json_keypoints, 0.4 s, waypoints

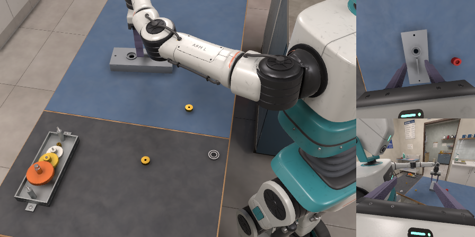R 276 -198 428, 16 97 -19, 97 -19 -16, 128. L 623 315 84, -1 0 -100, 87 -49 -1, 62. Base. Camera -312 654 883, 57 -29 -77, -46 -89 0
{"right": {"points": [257.0, -313.9, 450.7, 204.4, -183.6, 439.8, 347.6, -211.8, 415.6]}, "left": {"points": [624.9, 314.8, 203.7, 659.0, 294.9, 83.2, 587.7, 335.3, 84.3]}, "base": [0.0, 0.0, 0.000]}

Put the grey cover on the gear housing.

{"right": {"points": [256.5, -313.1, 451.1, 203.7, -182.8, 440.1, 347.0, -210.8, 416.0]}, "left": {"points": [625.4, 313.2, 196.4, 660.7, 292.9, 76.3, 589.4, 333.3, 76.5]}, "base": [-0.3, 0.0, 0.000]}
